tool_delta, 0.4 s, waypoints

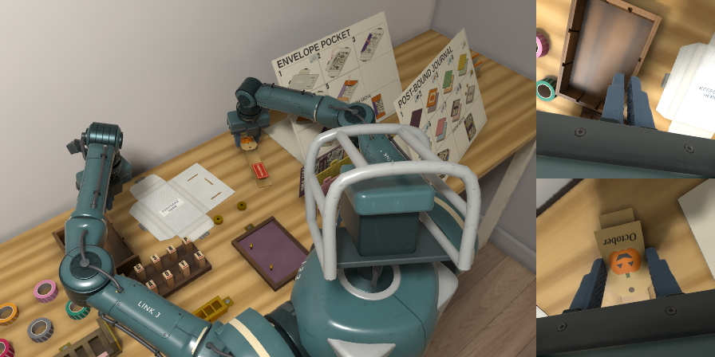R -63 983 1093, -8 98 20, 95 1 32, 46. L -379 881 753, -22 98 -3, 67 17 72, 6. Base. Camera 1010, 0 72 69, 100 0 0

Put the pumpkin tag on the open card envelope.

R491477471500500500499 L500500500500500500502 B500500500
